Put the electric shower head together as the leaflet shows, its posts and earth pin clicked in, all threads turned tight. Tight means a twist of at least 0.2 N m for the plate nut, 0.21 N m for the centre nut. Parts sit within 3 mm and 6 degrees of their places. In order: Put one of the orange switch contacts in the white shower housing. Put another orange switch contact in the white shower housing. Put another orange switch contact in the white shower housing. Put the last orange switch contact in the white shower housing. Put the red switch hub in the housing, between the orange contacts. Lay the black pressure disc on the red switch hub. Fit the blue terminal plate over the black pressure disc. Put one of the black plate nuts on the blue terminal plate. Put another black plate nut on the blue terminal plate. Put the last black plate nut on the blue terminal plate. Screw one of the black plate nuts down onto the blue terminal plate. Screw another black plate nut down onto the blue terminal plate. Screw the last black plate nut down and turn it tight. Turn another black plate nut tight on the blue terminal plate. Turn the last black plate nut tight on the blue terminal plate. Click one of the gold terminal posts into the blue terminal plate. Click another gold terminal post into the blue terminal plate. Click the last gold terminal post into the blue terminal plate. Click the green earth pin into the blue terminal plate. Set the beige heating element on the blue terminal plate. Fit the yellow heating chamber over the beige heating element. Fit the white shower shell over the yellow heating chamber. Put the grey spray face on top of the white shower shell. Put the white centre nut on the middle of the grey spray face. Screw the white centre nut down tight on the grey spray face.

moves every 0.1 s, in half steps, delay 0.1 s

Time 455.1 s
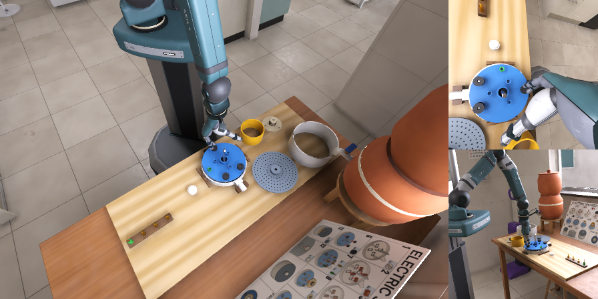C559 R506658350559581492420559513096t515488623i525609623m507608626e477518384

R498500527497414497500i499497501
R491502534497390497500m499510497
R485504531499384499500i500498501m500508498
R480504528499384499500m501506498
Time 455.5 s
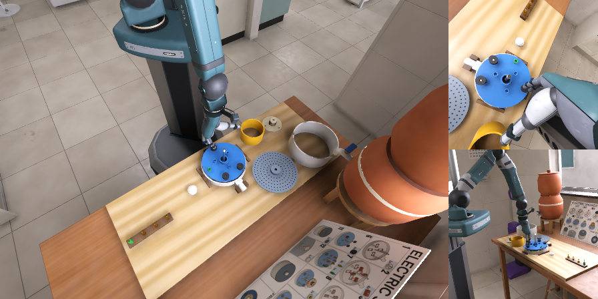C559 R504657358550580533433560457096t515488623i524607624m505613625e475516384

R474504522499386499500m501505498
R471504516500384500500m501504498
R469504511500384500500m501503499
R467504503500384500500m502501499
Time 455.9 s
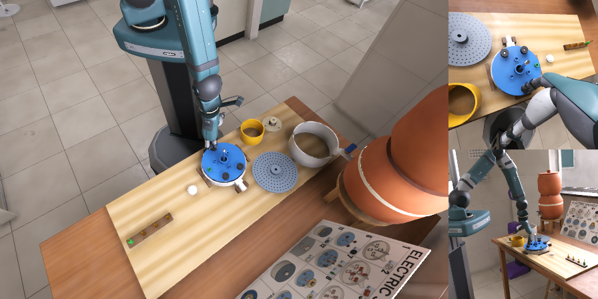C559 R497657363510580559487560421096t515488623i524606624m505612624e473516383

R469506499500392500500m502501500
R480516497500430500500m501500500
R493526498500480500500m501500500
R511526506501542501500
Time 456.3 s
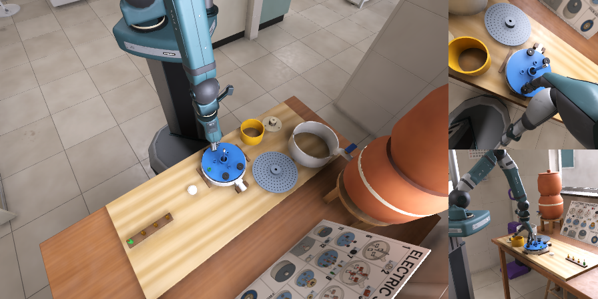C559 R492659361481581555527558424096t515488623i524605625m506604625e473517381

R522520512504590502500
R528518509507612502500i500504499m502508500
R530518505508618503500i500505498
R530518499508618503500m502508501
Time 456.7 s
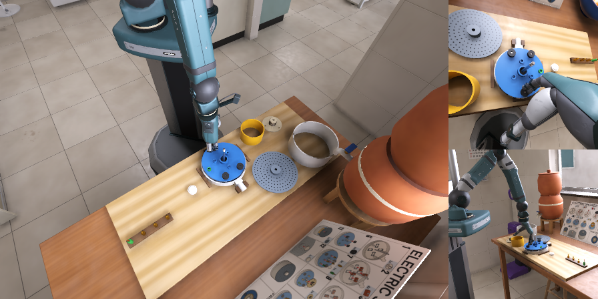C559 R499659361524581554472559424096t515488623i524605625m507602624e474517382

R527516491507618502500m501511501
R524520485506620503500i500503499m501510502
R522522482506620503500i500503499m501510502
R519522479504618502500i500502499m499509502
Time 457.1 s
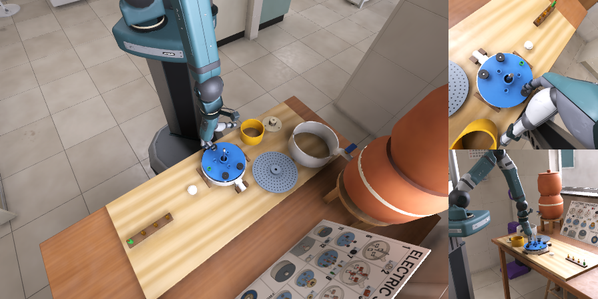C559 R504658355557580521425560472096t515488623i524605625m510606624e475518383

R515524478501612501500
R512526489499572499500m497507502
R510526499496530498500m493506503
Rm491506503
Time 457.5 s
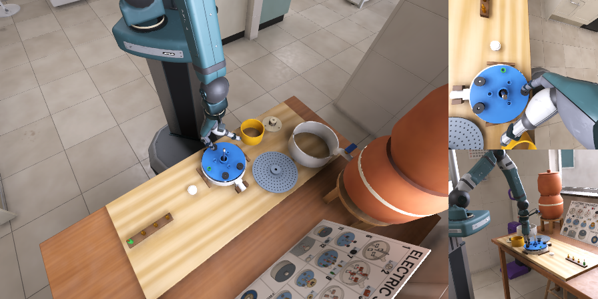C559 R504658350558581492420559513096t515488623i524601626m514608624e476518383

Rm489506502
R511524503494502497500t500505502i500498500m491496502
R507512507492490494500t500512502i500491500m492488501
R501500510486472491500t500511501i500493499m493487501
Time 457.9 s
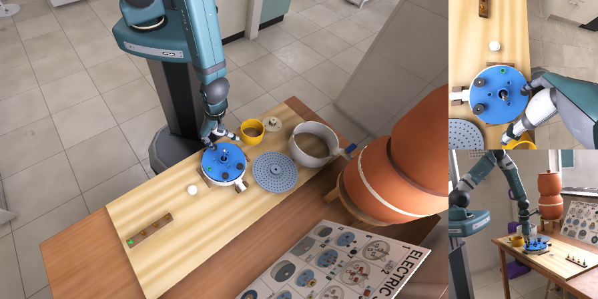C559 R504658350559581495420559510093t515493624i524596627m512606625e476518383

R493496515479444487500t500512500i500495498m494487501
R480494519473420489500t500510500i500494499m499489500
R475498521470406495500t500511500i500489500m500489500
R477500519467404501500t500512500i500488500m500488500
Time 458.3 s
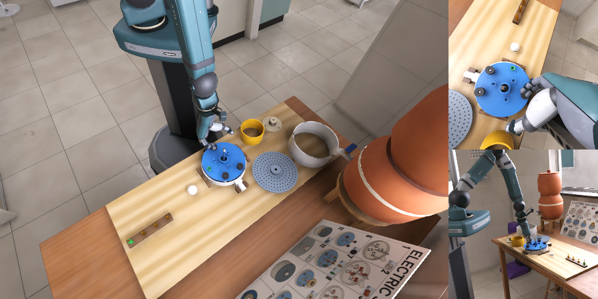C559 R501657354562577515432561459064t515507625i524586626m506588626e472515383

R478498521466402505500t500510500i500489500m500488500
R478496521462402509500t500509500i500489500m500487500
R481496521460400513500t500509500i500495500m500493500
R485498517459400520500t500502500i500495500m500494500
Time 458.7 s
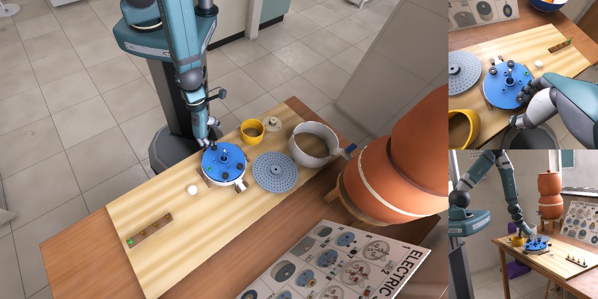C559 R495657359539587530478540411039t515519625i524573626m506574626e470514383

R496500501456400523500t500504500
R509500489454402527500t500502499i500497499m500497499
R517504483451400530500t500508498i499496499m500495498
R523510484448400533500t500501500i500501500m500499500
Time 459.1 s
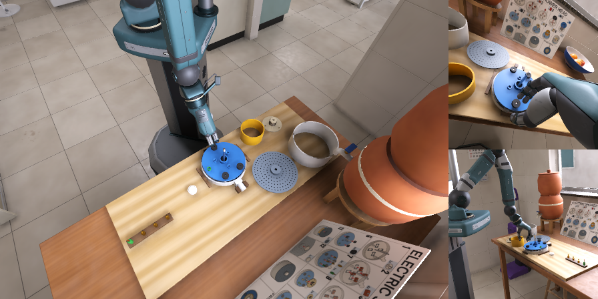C559 R494657356503599513542510410030t515524624i524569625m506569625e472515383

R519524488451412533500
R509534492455426529500i500502501m500502501
R502532496466448522500m500501500
R499524499477466516500
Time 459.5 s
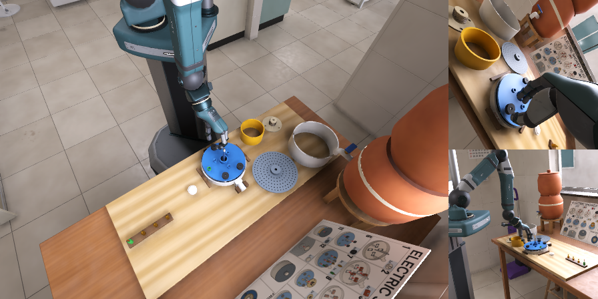C559 R496663353484596477582500443032t515523625i524571626m506570625e478523379

R499514501488484508500
hold
hold
R500500500500500500500
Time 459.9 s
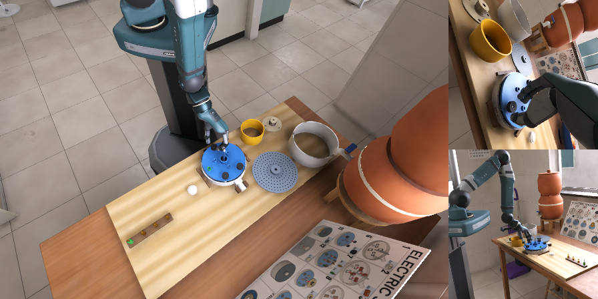C559 R496665353483594471586500449032t515523625i523571626m506570625e479526378

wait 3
R500508500
R500516500
R501522501
R500522503
R499514501
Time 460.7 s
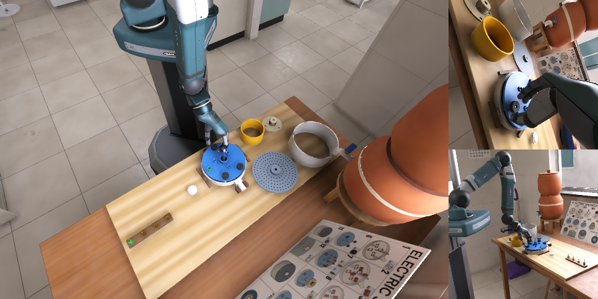C559 R496668353483594471586500449032t515523625i523571626m506570625e481530376

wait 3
Ri501500500
hold
Ri501500499
Ri501501499
hold
Rt500506500i500497500m500495500
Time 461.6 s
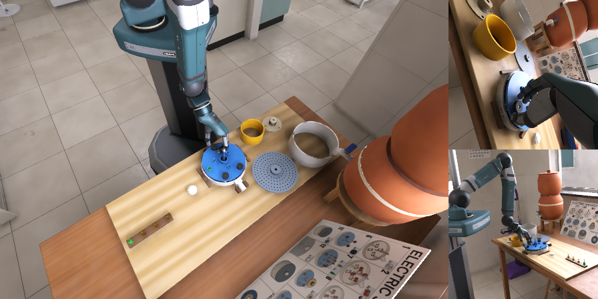C559 R496669353483594471586500449032t515523625i524570625m506570625e481530375

hold
Rt500506500m500495500
R500502500t500505500i500497501m500495500
Rt500500499i500497501m500495500
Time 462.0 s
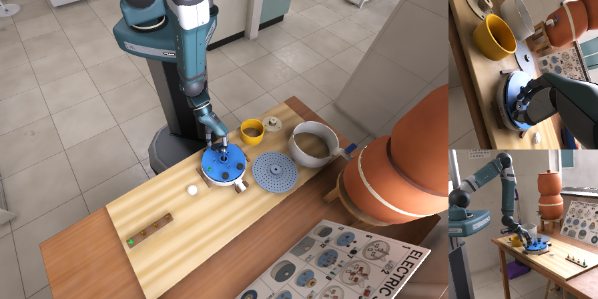C559 R496669353483594471586500449022t515528625i524568625m506564625e481530375

Ri500496500m500495500
Ri500494500m500499500
Rt500501500i500494500
Rt500501500i500494500
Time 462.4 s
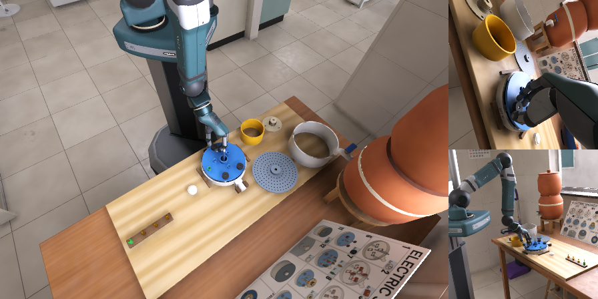C559 R496669353483594471586500449021t515526624i524563626m506562626e481530375

Ri500493499
Ri500498499m500499499
Rt501513497i499493498m500494498
Rt502525492i498489496m499489495
Rt503532488i497484494m499486493
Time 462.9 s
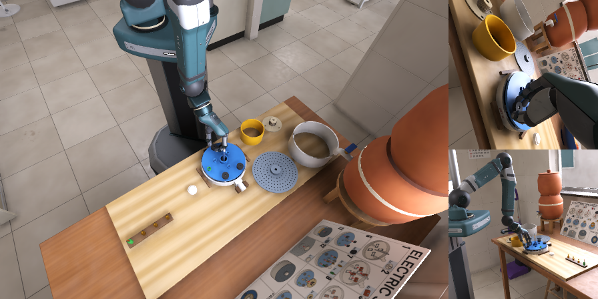C559 R496669353483594471586500449017t515528624i524560626m506560625e481530375

R497502500503504500500
R497502497512518492500t504530488i497484494m500486494
R497502494522534485500
R494500494526544481500m499486494
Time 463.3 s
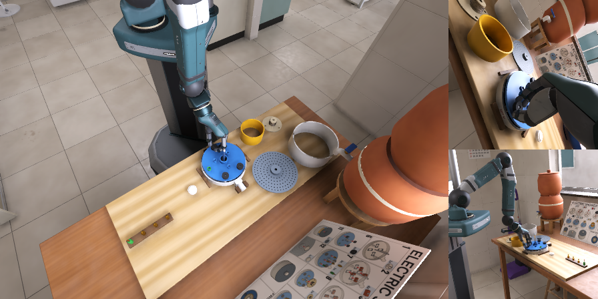C559 R496669353486597480579499439015t513529624i524559625m507560625e480529375

R494500494525548477500
R493502496523548475500
R492500494520548475500
R492500494516548473500t510530488m500484493
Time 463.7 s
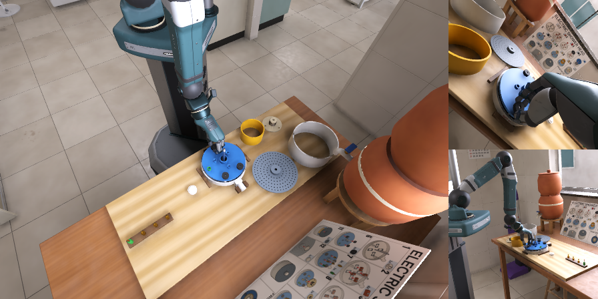C559 R496669353500600500554500416014t509530623i525559625m506560625e477528374

R492500497515548472500
R492502497512546469500
R492502500509546469500t514529489m498484492
R493502501506544466500
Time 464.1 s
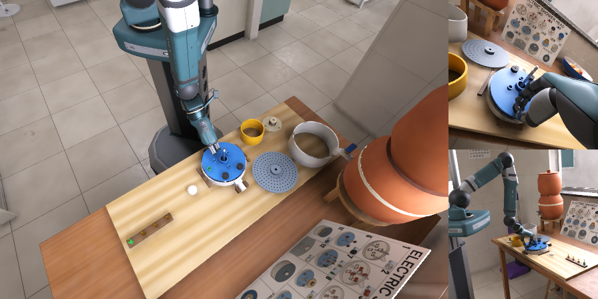C559 R495669352522597505524500403014t508531623i525559626m507561625e476531372

R493504501505540468500t516528489i496484493
R496502501503526477500
Rt517529488i496483493
hold
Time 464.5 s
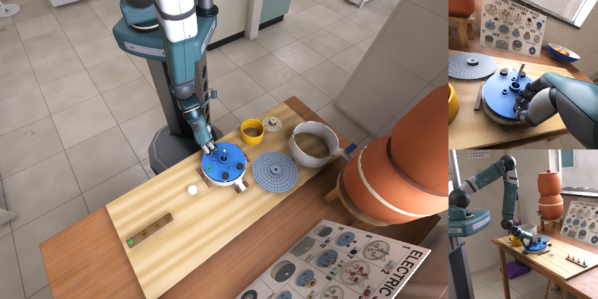C559 R495669352538592502505500400015t511530623i524559625m506561625e476534369

hold
Rt507515496i499491497m500491497
Rt499500500i500499500m500499500
Rt499498500i500502500m500502500
Rt500496500i499504500m500504500
Rt502493500i500510499m500509500
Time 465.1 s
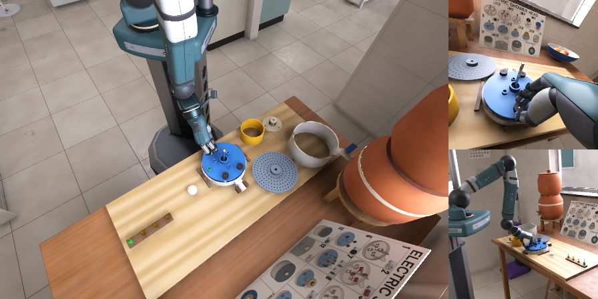C559 R495669352539592502505500400019t510528624i524562626m506563625e476534369

Rt504493500i500511499m500509500
Rt503497500i500507499m500509500
Rt502501500i500502500m500507500
R501500499498486513500i500499500m500505501
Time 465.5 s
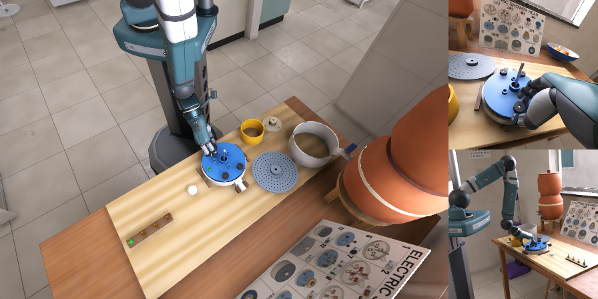C559 R495669353538592502505500400034t514522624i524572625m506571624e476534369

R507500499494458534500t501501501
R510498499488438548500m500501502
R510498502483430549500
R510498504478428546500m500497500
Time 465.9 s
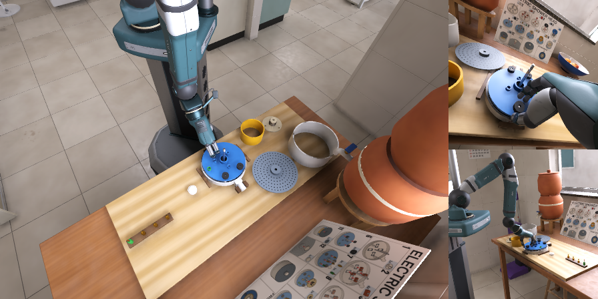C559 R495669352513599504536499407034t514523625i524571625m506574626e477529373

R510498504472426543500
R507502507467426540500m500497500
R505502511460428536500m500498500
R504502510464444526500
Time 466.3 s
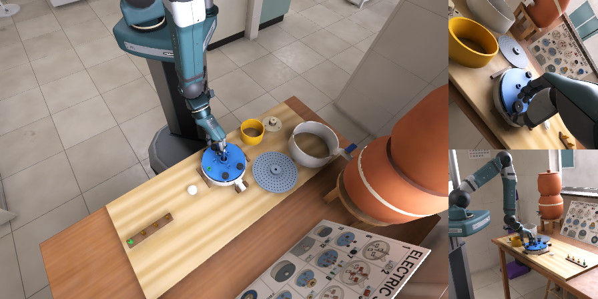C559 R495669353486597481579499439033t515523625i524571625m506571626e480530375

R501502504481472512500
Ri500500501
R499502501i500500501
hold
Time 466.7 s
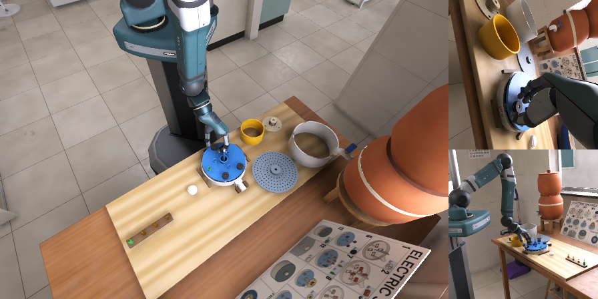C559 R496669353483592465589500455032t515523625i524570625m506570626e482531375

hold
R497504500
R496506501
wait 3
R497506500501500501500t501506500i501495500m500494500
hold
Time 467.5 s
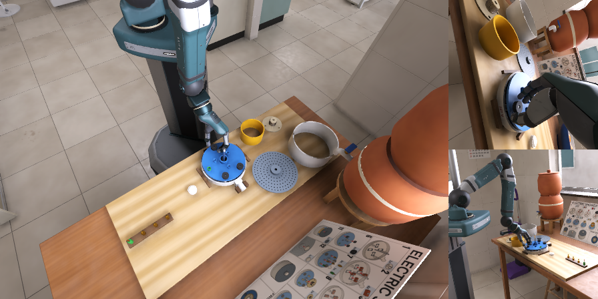C559 R496669353483592465589499454032t515523625i523570626m506570626e482531375

Rt500506500i501494500m500494500
Rt500501500i500494500m500494500
Ri500493499m500494499
Ri500493499m500494499
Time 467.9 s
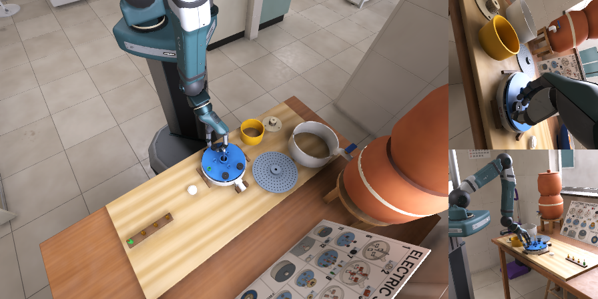C559 R496669353483592465589499455023t515526625i524566626m506562626e482531375

Rt500501499i500493499m500499499
hold
Rt500503499i500499500m500499500
Rt501515497i499495499m500494498
Rt503526492i499490496m499488495
Rt504533487i498485494m499484492
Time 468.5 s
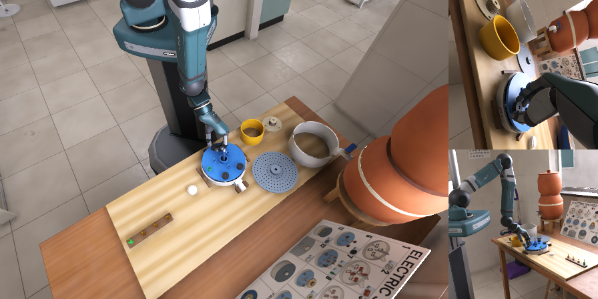C559 R496669353483592465589499455017t514528624i523561625m506560625e482531375

R496504498510512496500
R494504497522530488500t504531488
R494502494529542481500t505531488
R494502494529548478500
